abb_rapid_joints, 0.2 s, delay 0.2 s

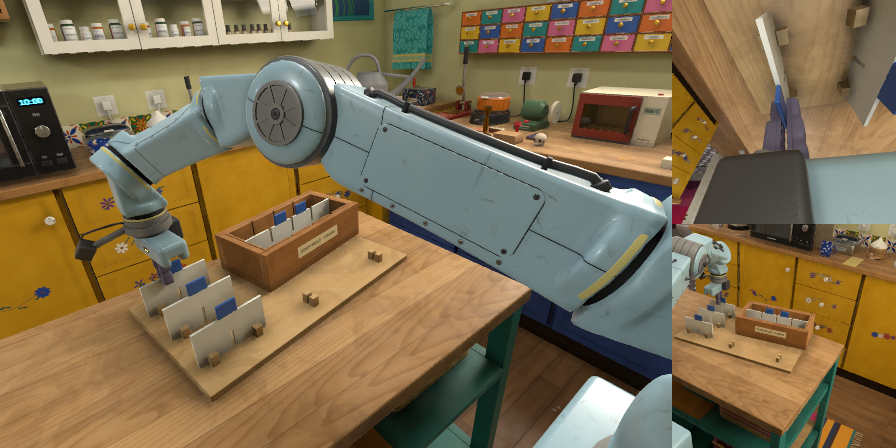R joints -16 65 12 48 -35 81 84, 713 244 934, 0 -1 -100, -99 -16 0, 3. Torso joints 563. Base. Camera 102 328 1279, 72 -53 -44, -61 -79 -5
MoveAbsJ [-16.3,65.0,12.0,47.7,-35.3,80.9,83.7], vmax, fine, tool0;
g_MoveTo 3.3;
Set_torso [562.6];
Set_base [0.0,0.0,0.0];

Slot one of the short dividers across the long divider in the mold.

MoveAbsJ [-17.3,62.0,9.7,43.3,-35.7,90.0,84.2], vmax, fine, tool0;
g_MoveTo 0.0;
Set_base [0.0,0.2,0.0];
